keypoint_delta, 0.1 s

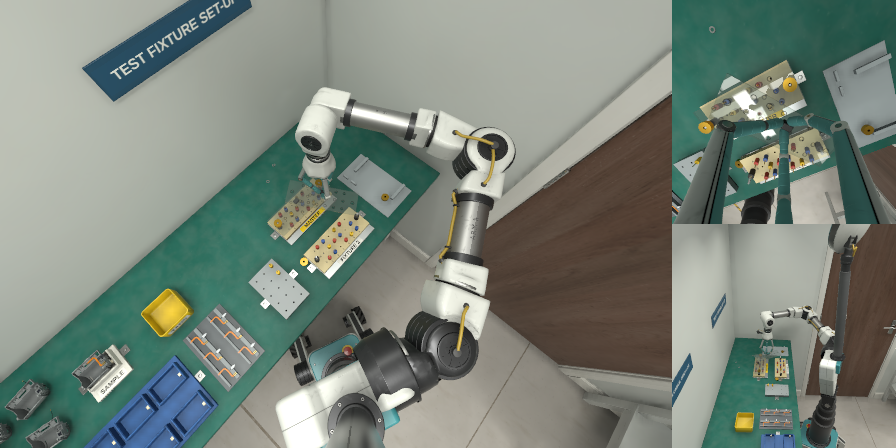R -46 826 423, -1 100 0, 99 1 -14, 7, tips 0 -7 197, 10 6 199, -9 5 199. Base. Camera 937, 0 93 36, 100 0 0

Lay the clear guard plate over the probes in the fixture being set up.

R512497463497501489505500510t500511496i477492491m523491490 B500500500
